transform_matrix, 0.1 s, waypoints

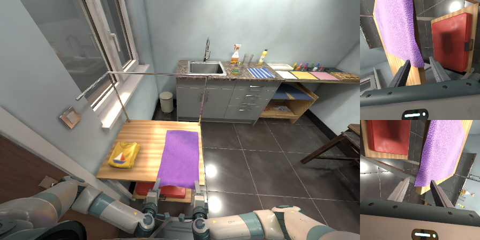R 366 -80 804, 79 0 -62, 62 1 79, 66. L 365 157 802, 79 0 -61, -61 0 -79, 61. Base. Head 4 45. Camera 135 6 1629, 70 5 -71, 7 -100 0
right matrix: -0.003 0.618 0.787 0.366 1.000 0.007 -0.001 -0.080 -0.006 0.786 -0.618 0.804; gripper: 0.066
left matrix: 0.000 -0.615 0.789 0.365 -1.000 0.003 0.002 0.157 -0.003 -0.789 -0.615 0.802; gripper: 0.061
base: 0.000 0.000 0.000
head: 0.071 0.785

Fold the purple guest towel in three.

right matrix: 0.003 0.624 0.782 0.369 1.000 -0.001 -0.003 -0.079 -0.001 0.782 -0.624 0.805; gripper: 0.047
left matrix: -0.002 -0.615 0.788 0.368 -1.000 0.004 0.001 0.157 -0.003 -0.788 -0.615 0.804; gripper: 0.047
head: 0.071 0.800
